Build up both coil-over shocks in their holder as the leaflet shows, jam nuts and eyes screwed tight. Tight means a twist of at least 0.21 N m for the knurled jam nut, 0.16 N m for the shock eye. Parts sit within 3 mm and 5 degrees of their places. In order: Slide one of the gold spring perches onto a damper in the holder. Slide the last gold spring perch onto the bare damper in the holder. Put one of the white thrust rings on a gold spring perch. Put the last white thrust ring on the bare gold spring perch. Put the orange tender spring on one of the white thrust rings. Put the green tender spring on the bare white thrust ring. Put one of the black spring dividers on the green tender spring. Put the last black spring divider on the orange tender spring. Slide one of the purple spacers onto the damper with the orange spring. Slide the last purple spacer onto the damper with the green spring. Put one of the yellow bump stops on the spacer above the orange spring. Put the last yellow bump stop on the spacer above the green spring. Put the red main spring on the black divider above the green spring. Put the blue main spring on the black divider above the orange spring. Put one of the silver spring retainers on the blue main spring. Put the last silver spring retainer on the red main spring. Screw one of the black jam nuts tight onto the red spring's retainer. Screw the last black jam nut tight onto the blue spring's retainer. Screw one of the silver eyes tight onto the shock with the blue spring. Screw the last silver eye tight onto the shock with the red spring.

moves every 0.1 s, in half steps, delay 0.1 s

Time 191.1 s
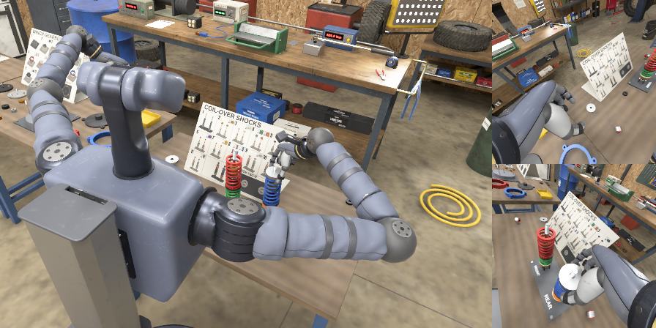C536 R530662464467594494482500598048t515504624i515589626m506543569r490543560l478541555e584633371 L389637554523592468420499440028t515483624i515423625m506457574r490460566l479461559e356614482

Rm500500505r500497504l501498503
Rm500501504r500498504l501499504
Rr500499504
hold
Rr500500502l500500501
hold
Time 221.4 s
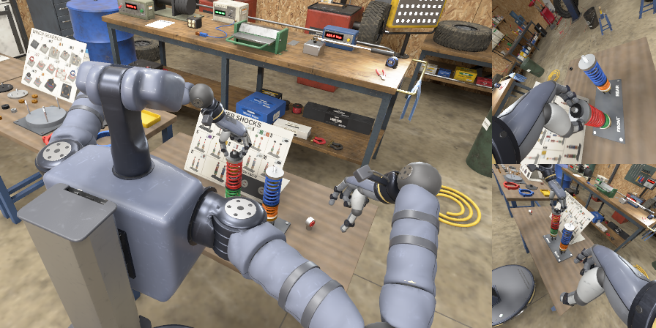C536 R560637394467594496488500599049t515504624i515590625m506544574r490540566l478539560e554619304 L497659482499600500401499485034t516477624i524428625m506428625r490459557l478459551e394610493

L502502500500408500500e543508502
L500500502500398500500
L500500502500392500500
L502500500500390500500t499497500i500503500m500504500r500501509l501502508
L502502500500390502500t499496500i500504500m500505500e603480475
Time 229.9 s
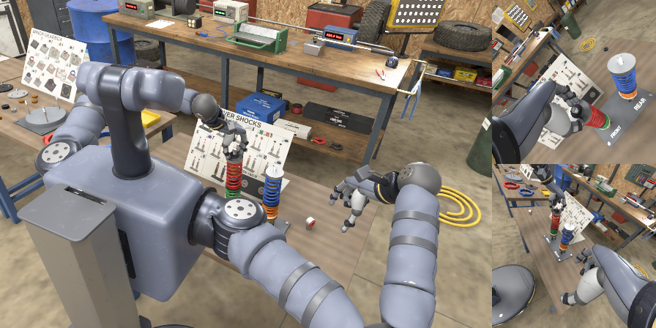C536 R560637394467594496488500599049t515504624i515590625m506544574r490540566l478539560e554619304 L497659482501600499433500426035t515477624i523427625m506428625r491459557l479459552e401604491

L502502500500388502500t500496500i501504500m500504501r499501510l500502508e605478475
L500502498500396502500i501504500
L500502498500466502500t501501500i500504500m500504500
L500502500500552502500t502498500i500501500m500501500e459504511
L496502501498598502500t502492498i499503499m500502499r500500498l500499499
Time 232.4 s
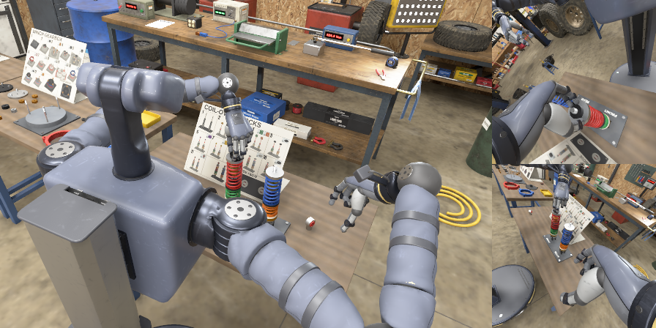C536 R560637394467594496488500599049t515504624i515590625m506544574r490540566l478539560e554620304 L497659482499600501447499585032t516477624i524430625m506429625r490459557l478459552e414622492

L504502497500394500500e413466503
L502502500500404498500i499497500
L500502500500412498500i499497501
L500502500500416498500
L500502500500418498500
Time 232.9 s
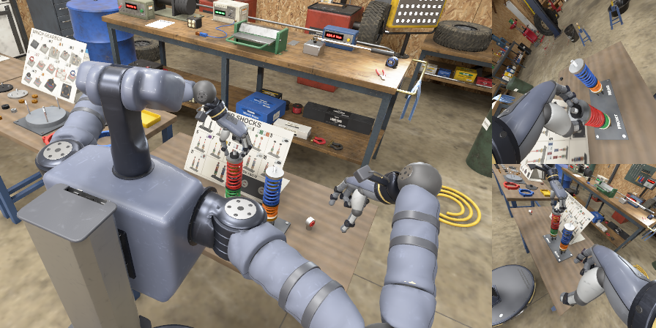C536 R560637394467594496488500599049t515504624i515590625m506544574r490540566l478539560e554619304 L497659482499600500400499509034t517477624i523428625m506428625r490459557l478459552e395614493

L502504500500420500500e509478496
L502504500500412502500e533516504
L500504502500400502500i500498500e556518504
L501504504500392500500
L502502502500388502500e596464483
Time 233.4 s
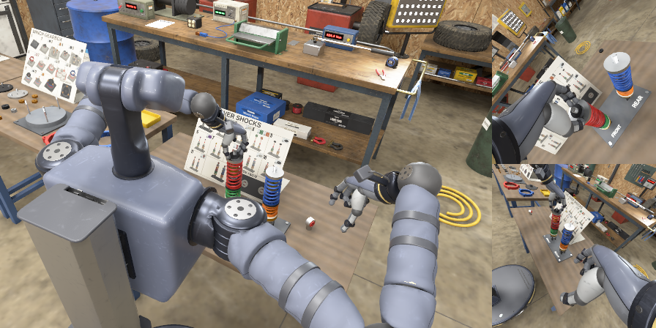C536 R560637394467594496488500599049t515504624i515590625m506544574r490540566l478539560e554619304 L497659482500600499428500431034t517477624i523427625m506428625r490459557l478459552e400610493

L502502500500388502500t498501500i501504500m500504500r500501509l501502508e601462476
L500502500500390502500e602464468
L498502500501414504500i500504500m500504500e580464468
L498502500501458504500i500504500m500503500
Lt500495500i499501500m500501500
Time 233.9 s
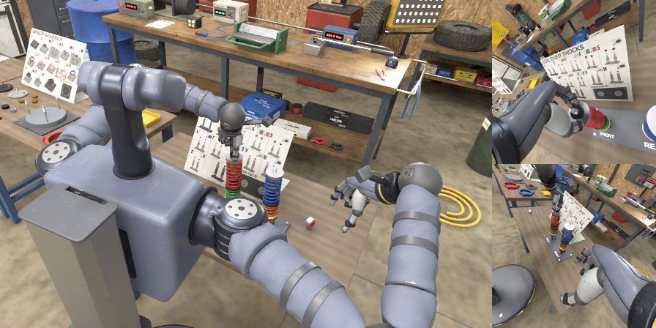C536 R561637394467594496488500599049t515504624i515590625m506544574r490540566l478539560e554619304 L497659482501600500510500401031t515478624i524432625m506433625r490460566l479461560e424601486

Lt501488498i499504499m500503499r500500497l500500497
Lt501483496i499506498m500506498l501500497
L500502500500508500500t501485496i499507498r500500497
L500502500500546500500t501485496i499508498m500507498r500500497l501499498
L500502502500588500500r500500497l500500498e425502522
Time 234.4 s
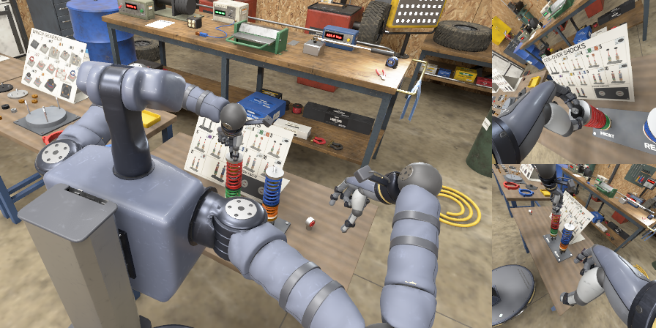C536 R561637394467594496488500599049t515504624i515590625m506544574r490540566l478539560e554619304 L497659482500600500505500400024t515473624i523433625m506434624r490460563l479460557e424601486

L498502500500608500500r500500497l500500498
L498502500500612500500r500500497l500500498
L500502500500608500500e411528516
L500502498500600500500t499486496r500499498l500499498e428520509
L500502498500594500500
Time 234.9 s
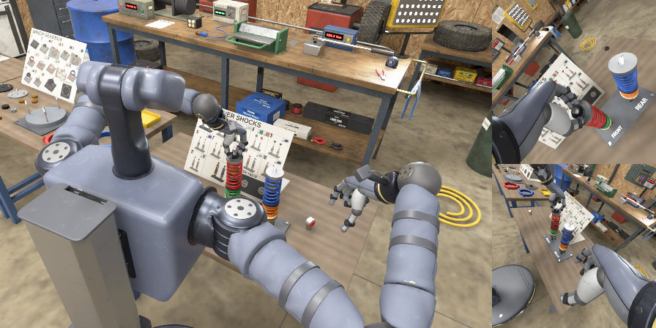C536 R561637394467594496488500599049t515504624i515590625m506544574r490540566l478539560e554619304 L497659482500600500420500440024t517473624i523433625m506435625r491460558l479460554e402605491

L500502498498588500500
L498502498498584498500t498486496r499499499l500499498e481536505
L498502498500584498500
L500502498500584500500e520564509
L498502498500586500500r500499499
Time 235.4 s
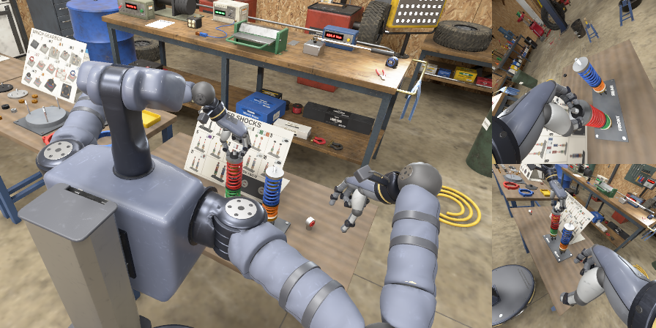C536 R561637394467594496488500599049t515504624i515590625m506544574r490540566l478539560e554619304 L497659482500600500401500516024t516473624i523433625m506435625r490459557l478458551e394613493

L498502498498596500500
L498502498500604502500
L498502498500610500500
L498502498500612500500t498491498i500506499m500505498
Re500498500 L496502499500612500500t498498500i500501500m500501500e607490473
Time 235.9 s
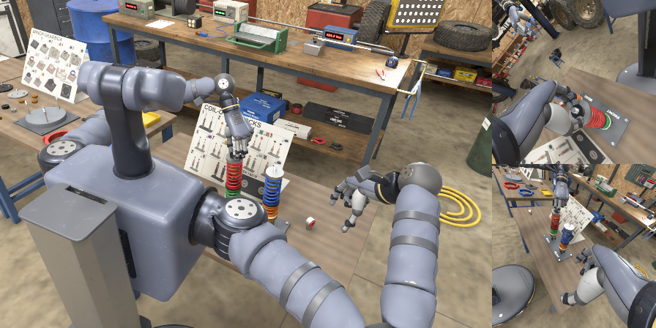C536 R561637394467594496488500599049t515504624i515590625m506544574r490540566l478539560e554619304 L498659482500600500454500589024t518473624i523433625m506435625r490458556l478458551e411625493

L496500499500586502500t498501500i500499500m500498500e581470475
L496502501500502502500t497502500i500497500m501497500e500474500
L498502500500426500500t497502500i500496500m500497500e427500521
L496502503500396498500m500498500
L496502503500390498500
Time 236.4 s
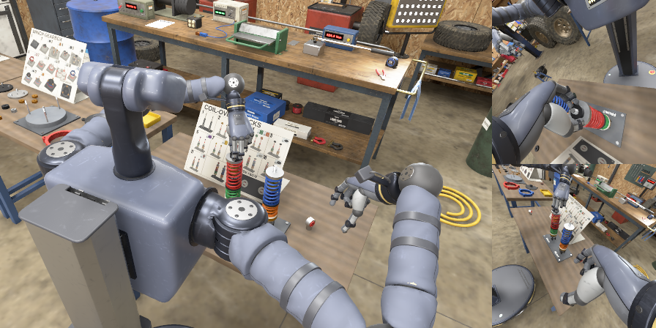C536 R561637394467594496488500599049t515504624i515590625m506544574r490540566l478539560e554620304 L497659482499600500462499592030t516476624i523430625m506431625r490458556l478458551e418622491

L500502500500392500500m500499500
L502502500500396500500e419466502
L502502502500404498500i500498500m500501500
L500502502500414498500
L498502500502418498500
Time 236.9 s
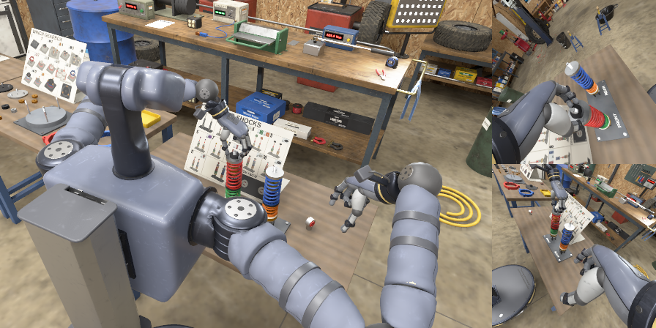C536 R561637394467594496488500599049t515504624i515590625m506544574r490540566l478539560e554619304 L497659482499600500402499521032t516477624i523429625m506430625r490458556l478458551e396616493

L500502500502420500500
L502502500500420500500e514482498
L502502500500410500500i500499501e539516503
L500502502500398500500
L500502502500390500500
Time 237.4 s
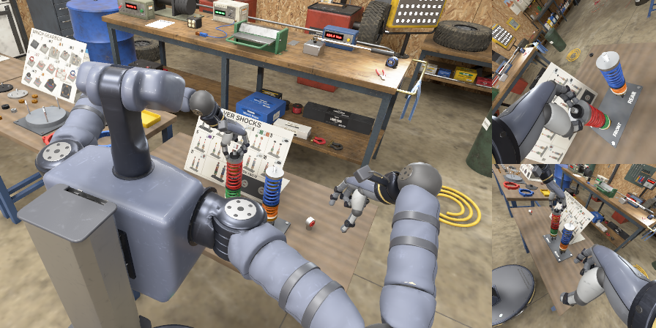C536 R561637394467594496488500599049t515504624i515590625m506544574r490540566l478539560e554619304 L497659482500600499418500443032t516477624i523429625m506431625r490458556l478458551e397610493

L500502500500388502500t499501500i500500501m500501501r500501505l500502504e596468483
L502504500501390504500i500504500m500504500r500502510l501503509
L500504500501392504500i500505500m500504500e602470468
L498504500500422502500t500498500i500501500m500501500e570464469
L498504498500468502500t500492499i500502499m500502499r500499500l500499500
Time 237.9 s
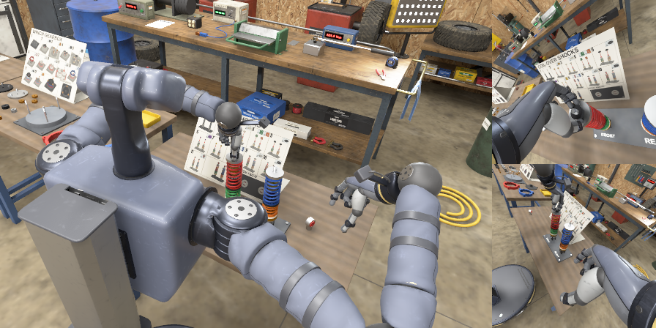C536 R561637394467594496488500599049t515504624i515590625m506544574r490540566l478539560e554619304 L497659482501600500504500400029t515478624i524433625m506433625r490460565l479461559e421603488

Lt502485497i499504499m500505498r500500497l500500497
Lt502483496i499507498m500508497r500500497l501500497
Lt501484496i499508498r500500497l501499497
L498504500500510502500t503472490i498514496m499513495r500500497l501499498
L498504500500526502500t505461482i498520493m499519491r500500497l500500498
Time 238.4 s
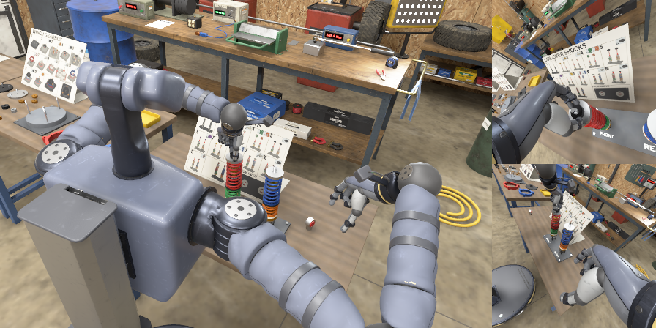C536 R561637394467594496488500599049t515504624i515590625m506544574r490540566l478539560e554619304 L497659482501600500510500400024t515473624i524434625m506434625r490459562l479460556e425600485

L498504500498534502500r500500497l500500498
L498502502498536500500t503460482i497521493m499520491l500500498
L500502502500538500500r500499497l500499498
L502502500500538502500t499460481e469498508
L500504500498528502500t498461482m501517492l500499499
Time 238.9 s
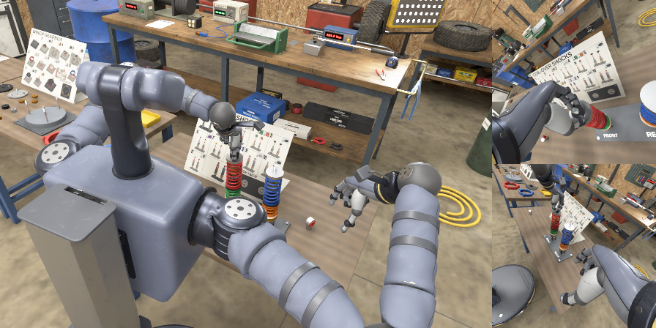C536 R561637394467594496488500599049t515504624i515590625m506544574r490540566l478539560e554619304 L497659482501600501479501402021t521472624i524434625m504437624r490459558l479460552e418601488

L502504500498514500500t496462482i497520492m501516492r499499499l500499499
L502504500t494463483
Lt493464484i498520493m501515493r500499499
hold
L502504500498510500500
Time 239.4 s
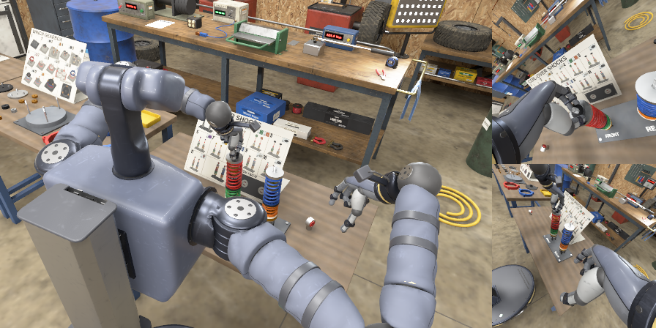C536 R560637394467594496488500599049t515504624i515590625m506544574r490540566l478539560e554619304 L497659482500600500471500404021t521472624i524434625m505437625r490458556l478459551e415601489

L504504499498522500500t492464484i497519494r500499499
L504504499498528500500
L504504499498530500500t491465484i497518494m500515493
L504504499498522500500t490466485m500514493
Lt489466485
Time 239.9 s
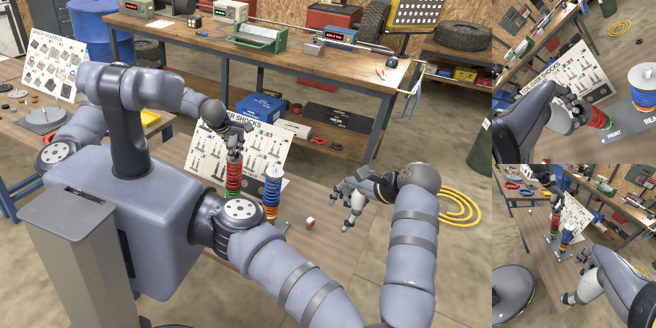C536 R560637394467594496488500599049t515504624i515590625m506544574r490540566l478539560e554619304 L496659482500600500454500411022t521472624i524434625m506437625r490457556l478459551e410602490

Li497518494
Lt489466485
hold
L502504500498512500500t489466485
L502504500498524500500
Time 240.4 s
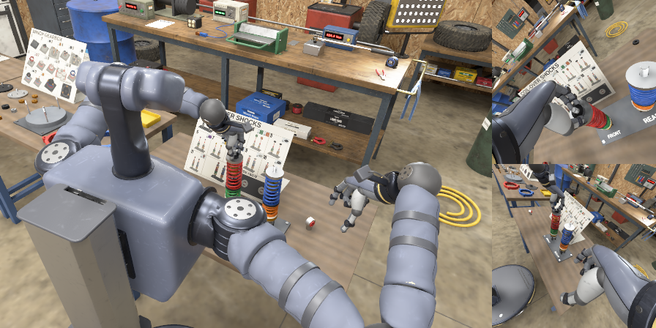C536 R560637394467594496488500599049t515504624i515590625m506544574r490540566l478539560e554619304 L497659482500600500452500412022t519472624i524434625m505437625r490457556l478459551e410602490

L502504500498530500500
L502504500498530500500
L502504498498524500500
hold
Lt491466484
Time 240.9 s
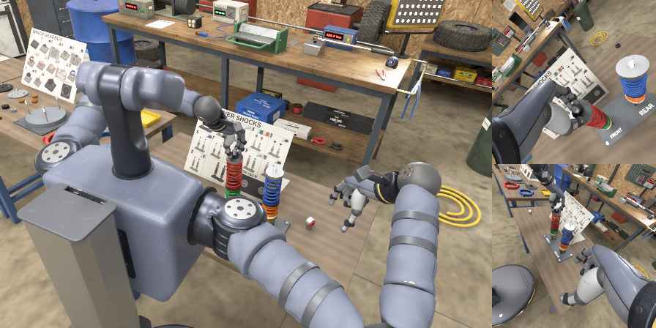C536 R560637394467594496488500599049t515504624i515590625m506544574r490540566l478539560e554619304 L496659482501600500436501423020t508470623i524434625m506437625r490457556l478459551e404604491

Lt515476490i497517494
L499498496500500500500t513494500i498516495m499513495
Lt512495500
Lt511493499i498514495m499514494
Lt511492497i497516494m499516493
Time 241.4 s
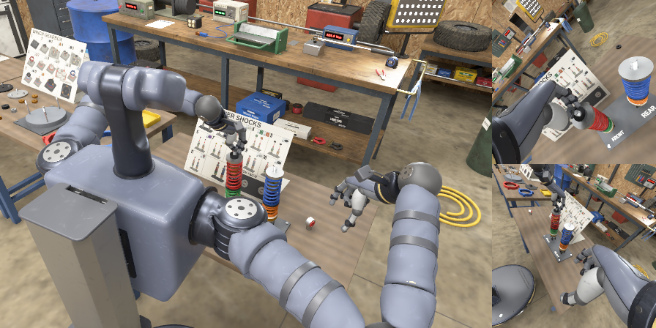C536 R561637394467594496488500599049t515504624i515590625m506544574r490540566l478539560e554619304 L498659484501600501436501423000t507447615i524441624m507442624r490457556l478459551e404605491

Lt511491497
Lt510494499i498513496m498513494r500500501
Lt507508504i499503498m499502497r500500503l500501501
Lt506526507i500491500m500490500r500502507l501502506
Lt505532508i501487501m500486501r500503508l501502507
Lt508537509i500487501r500502506
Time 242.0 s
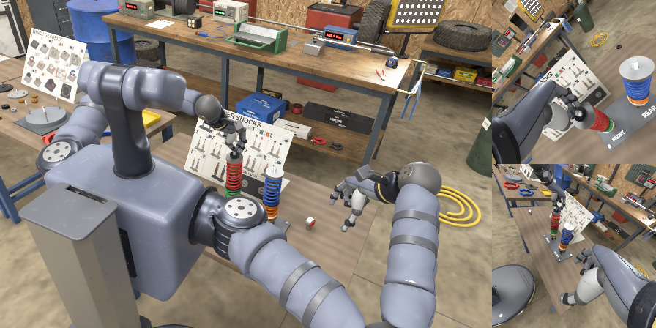C536 R561637394467594496488500599049t515504624i515590625m506544574r490540566l478539560e554619304 L497658484501600501436502423000t509449615i524436625m507436625r490459561l479460555e404604491

Lt507539509i500494500m500495500r500501503l500500503
Lt510537506r500500502
Lt511535504
Lt510531502
Lt500501500
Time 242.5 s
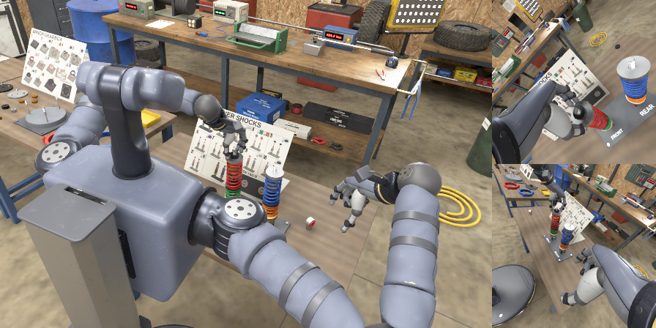C536 R561637394467594496488500599049t515504624i515590625m506544574r490540566l478539560e554619304 L497659483501600500435501424050t520493624i524427625m507428625r490460566l479461559e404604491

Lt495485500
Lt495483500
Lt497490500m500499500
Lt499495500
Lt499499500m500501500
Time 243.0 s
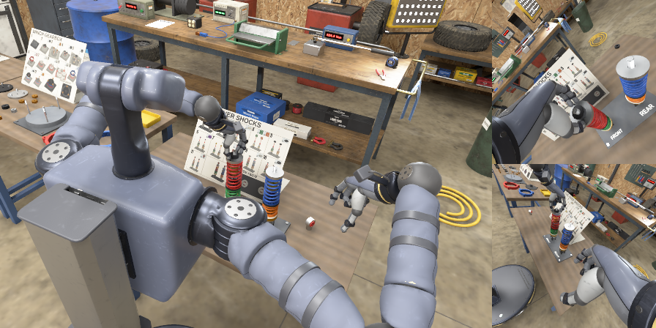C536 R561637394467594496488500599049t515504624i515590625m506544574r490540566l478539560e554619304 L497659483501600500435501424039t515481625i524427625m507428625r490460566l479461559e404605491

Lt500491498i499504499m500505499r500500498l500500499
Lt501485497i499507499m499507498r500500497l500500497
Lt500498500i500499501m500498501r499500500l500500501
L502500502500492500500t500498500r500500502
L502500498500480502500r500500502l500500502
L501502496498454502500t500498500m500498500
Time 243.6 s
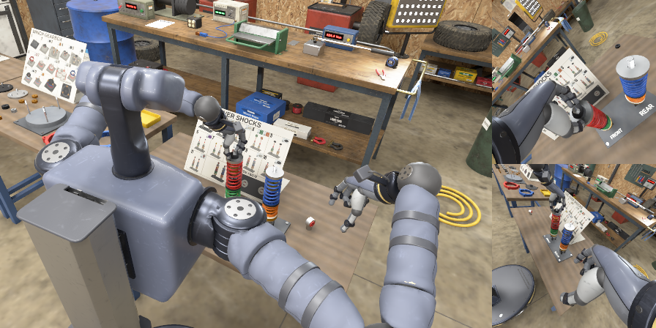C536 R560637394467594496488500599049t515504624i515590625m506544574r490540566l478539560e554619304 L497659482501600500439501421036t515480624i524429626m506429625r490460566l478461560e406604491

L499504496498420500500i500498500e572482483
L500504498500424500500
L500504500502462502500
L498504502500490502500t500501500
Li500499500
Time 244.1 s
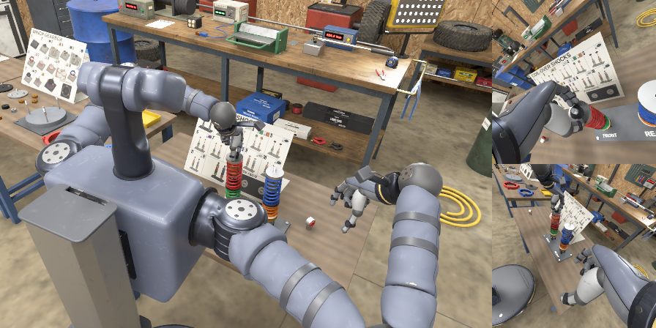C536 R561637394467594496488500599049t515504624i515590625m506544574r490540566l478539560e554620304 L497659482501600500482501402036t515478624i524427626m506427625r490460566l478461560e418601488

Lt500491500i500509500m500508500
Lt500493499i500505499m500504499
Lt502475493i499513497m499511496r500500498l501500498
Lt504461484i498518494m499517493r500500497
L498504502500508500500t505459481i497521493m499519492r500500497l501500497
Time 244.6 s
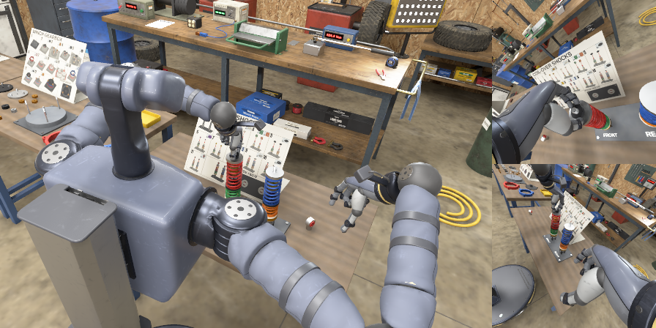C536 R561637394467594496488500599049t515504624i515590625m506544574r490540566l478539560e554620304 L497659482500600500483500401026t515473624i524433625m506433624r490460566l479461559e418601488

L498504502500524500500i497521492r500500497
L500504502500534500500t505460480i497522492m500518492r500500497l501500497
L500504502500538500500r500500497
L500504502500538500500r500500497l500500498
L502504502500538500500r500500497l500500498
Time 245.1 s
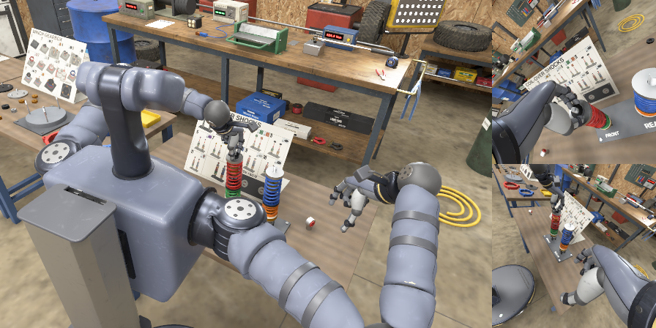C536 R560637394467594496488500599049t515504624i515590625m506544574r490540566l478539560e554620304 L497659482500600500459500409022t519471624i525433625m505435624r490460560l479461555e410603490

L502504500500530500500t499460481m500516493l500500498
L504504499500516500500e486500502
Lt495461481r500499499l500499499
hold
Lt494461481m500514493l500499499
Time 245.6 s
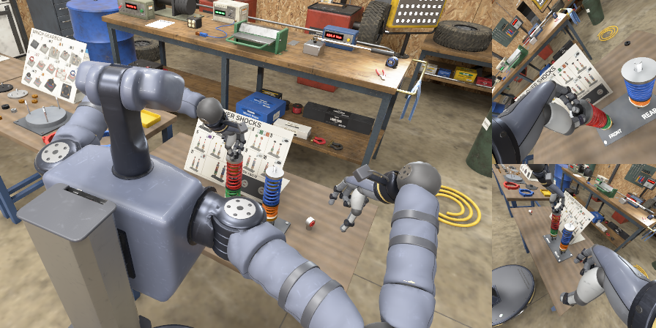C536 R560637394467594496488500599049t515504624i515590625m506544574r490540566l478539560e554619304 L496659482500600501445501416021t522471624i524433625m505437624r491460558l479460552e407603491

L504504499498510500500t493462482r499499499l500499499
L504504499498520500500
L502504500498528500500
L502504500500530500500t492462482i497521493m502514494r500498499l500499499
L504504499500524500500
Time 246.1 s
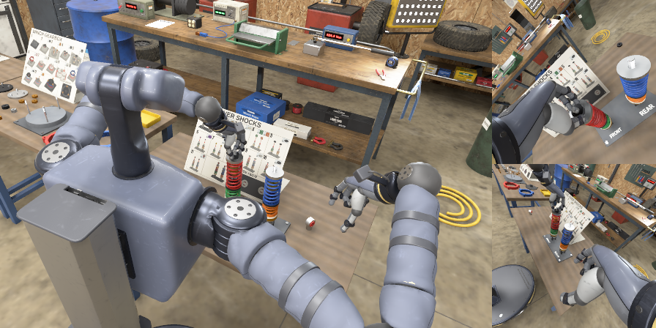C536 R560637394467594496488500599049t515504624i515590625m506544574r490540566l478539560e554619304 L496659482500600500434500425021t522471624i524433625m504437624r490459557l478459551e403605491

L504504497498514500500
L506504497498508500500t490462482m501512494
Lt489463482
hold
Lt489464483i496520493m501512494
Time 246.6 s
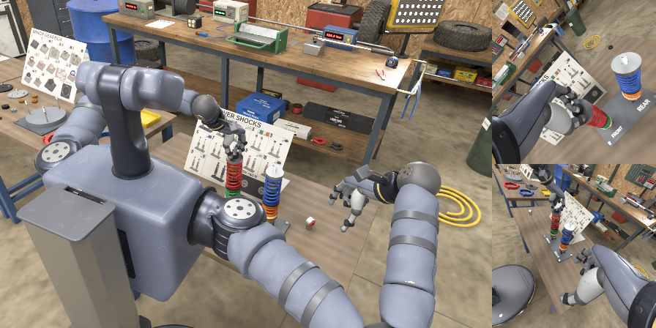C536 R560637394467594496488500599049t515504624i515590625m506544574r490540566l478539560e554619304 L496659482500600500429500429021t521471624i525433625m505437624r490457556l478458550e402606492

L502500500500500500500
Lt489464483
hold
hold
L500500502500500500500
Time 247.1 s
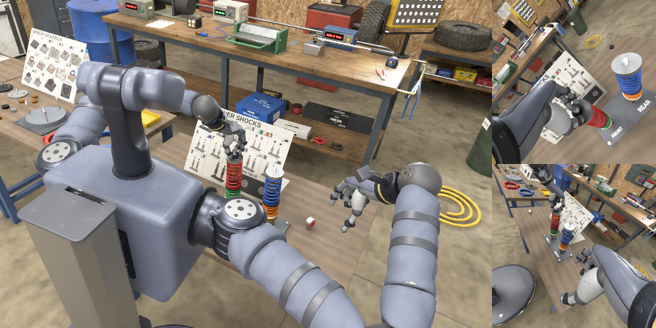C536 R561637394467594496488500599049t515504624i515590625m506544574r490540566l478539560e554619304 L496659482500600501430501428022t518471624i523432625m504436624r490457556l478458550e402605492

hold
hold
Lt491465484i498521493
hold
Lt495482494i499511497m501507497
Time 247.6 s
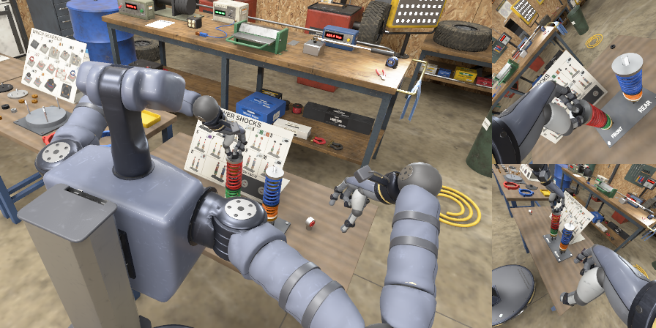C536 R561637394467594496488500599049t515504624i515590625m506544574r490540566l478539560e554619304 L496659482500600501431501427022t516471624i524432625m505436624r490457556l478458550e403605491

Lt508502501i499499500m499499500
Lt510518506i499496500m499495501
Lt509518506i499495501m499493502
Lt509517505i499495501m500494501
Lt508518504i500495500m500494501r500501502l500501501
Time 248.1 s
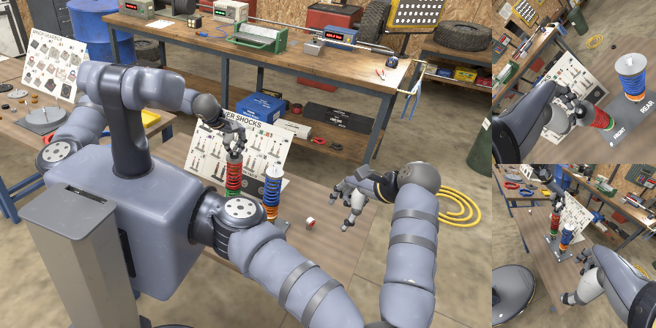C536 R560637394467594496488500599049t515504624i515590625m506544574r490540566l478539560e554619304 L496658483500600501431501428014t507463620i524431625m505435624r490457556l478458550e402605491

Lt509516503i500498500m501496501r500503503l501502505
L500504500t505508501r500502506l500501504
Lt500501500m501498500r500501504l500500504
Lt498497500l501501504
L500502500498496500500m501499500r500500502
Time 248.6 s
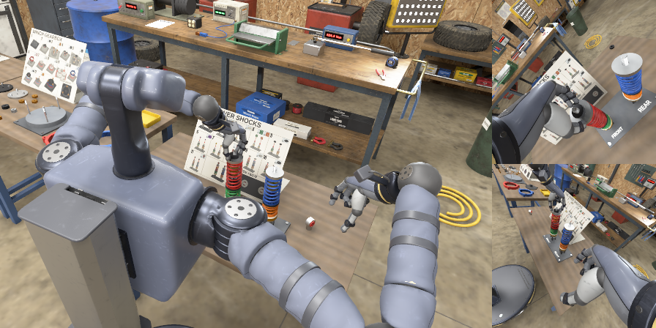C536 R561637394467594496488500599049t515504624i515590625m506544574r490540566l478539560e554619304 L496659482500600501430501428039t517482625i523427626m505429625r490460561l478459555e403605492

L504502499498484500500i501501499r500500502l501501503
L504504499498456500500r500500502
L502504500498422500500r500500502
L500504500500426500500r500500502e568482484
L500504498500462502500i499499501
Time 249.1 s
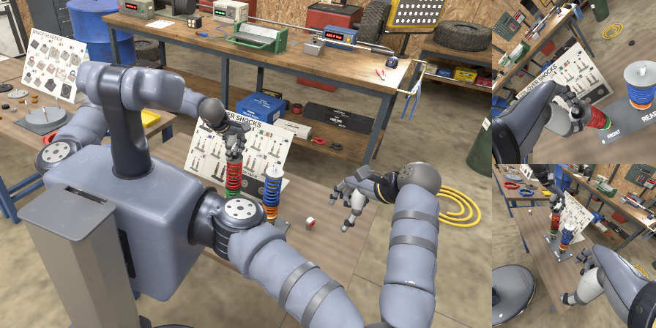C536 R560637394467594496488500599049t515504624i515590625m506544574r490540566l478539560e554619304 L497659482501600499458500409036t515479625i524428625m507428625r490460564l479461559e411604490

hold
hold
L496504503t500491500i500508500m500508500
Lt500495499i500503500m500502500
Lt501480495i499511497m499508497r500500499l500500499
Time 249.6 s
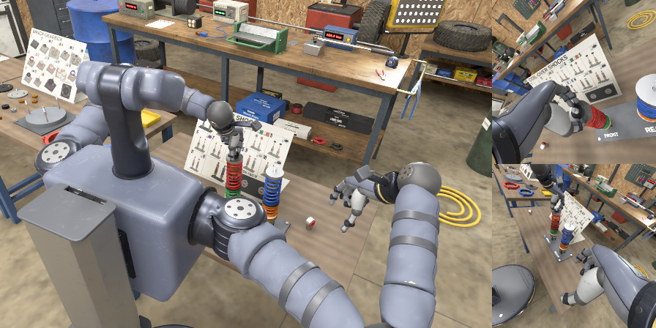C536 R560637394467594496488500599049t515504624i515590625m506544574r490540566l478539560e554619304 L497659482501600500474500404033t515477625i524429626m506430625r490460566l479461559e416602489

Lt503465486i498517494m499516493r500500497l500500497
L500504502500500500500t505457480i497522492m499520491
Lt505459480m500518492r500500497l501500497
L500504502500508500500r500500497
L500504502500524500500l501499498
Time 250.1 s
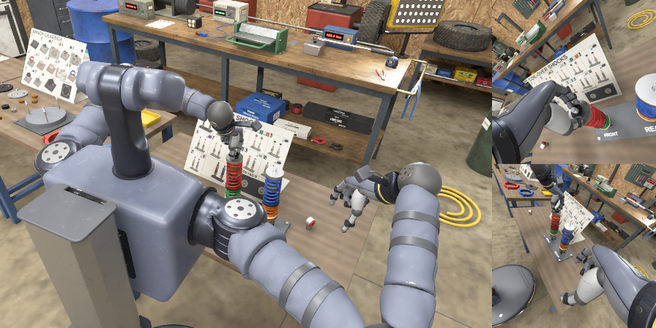C536 R561637394467594496488500599049t515504624i515590625m506544574r490540566l478539560e554619304 L497659481500600500474500404023t516472624i524434625m506434624r490460562l479461556e416602489

L500504502500534500500r500500497l500500498
L500502502500538500500
L502504502500538500500t500460480i498522492r500499497l500500498
L504504499500538500500
L504502499500532500500
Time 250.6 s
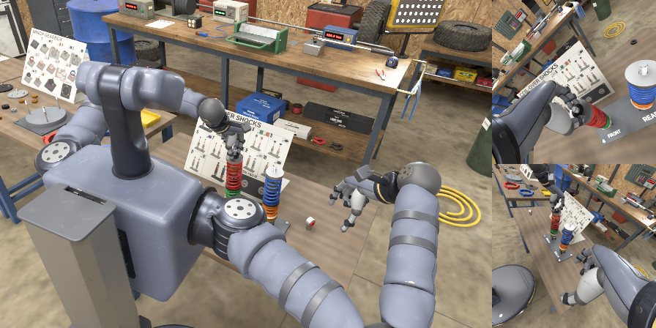C536 R560637394467594496488500599049t515504624i515590625m506544574r490540566l478539560e554619304 L496659482500600500448500414022t520472624i523433625m506436624r491460558l479461553e408604491

Lt497460480m499515493r499499499l500499499
hold
hold
Lt495460480m500513494r500498499l500499499
L506504497500510500500
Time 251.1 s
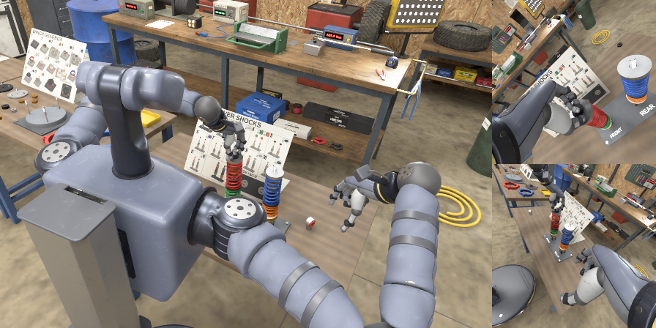C536 R560637394467594496488500599049t515504624i515590625m506544574r490540566l478539560e554619304 L496659482500600500438500421022t521472624i524433625m506437624r490459557l478459552e405606491

L506504497500520500500
L506504497498528500500t494460480e482502501
L506504497498530500500
L506504497500530500500
L506504497500530500500
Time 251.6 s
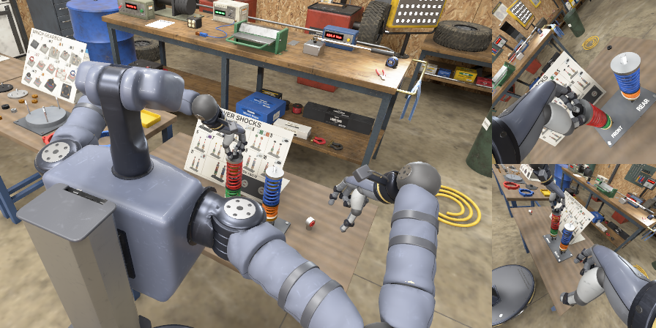C536 R560637394467594496488500599049t515504624i515590625m506544574r490540566l478539560e554619304 L496659482500600500427500432021t521471624i525433625m505437624r490457556l478458551e401606492

L505502495498524500500t492460480
L505502495498514500500
hold
Lt490460480
hold
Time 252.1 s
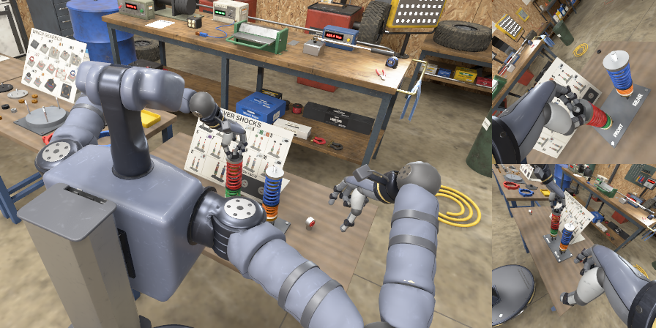C536 R560637394467594496488500599049t515504624i515590625m506544574r490540566l478539560e554619304 L496659483500600500418500442021t522471624i525432625m505438624r490457556l478458551e398608492

L502500500500500500500t489460480
hold
hold
hold
L500500500500500500500
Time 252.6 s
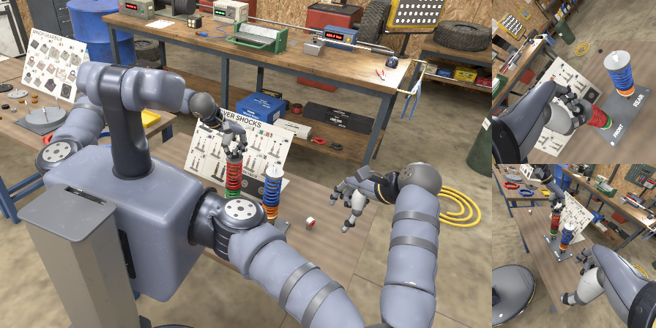C536 R561637394467594496488500599049t515504624i515590625m506544574r490540566l478539560e554619304 L496659482500600500419500441021t521471624i525432625m505437624r490457556l478458551e398608492

hold
hold
L500500502
Lt495471488i497516495m500509496
Lt497491498i499505499m500503499
Lt500501500i500499500m500499500
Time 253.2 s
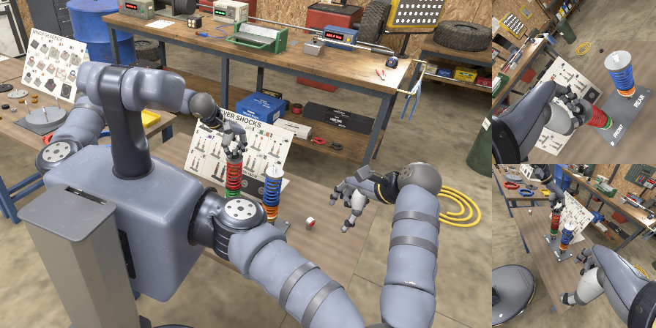C536 R561637394467594496488500599049t515504624i515590625m506544574r490540566l478539560e554619304 L496659482500600501420501440021t520471624i525432625m505437624r490457556l478458551e399607492

Lt500502500i500498500m500497500
Lt499503500i500497500m500496500
Lt498504500i500496500m500495500
Lt496511500i500491500m501491501r500501502l500501501
Lt495511500m501491501r500502506l501502505
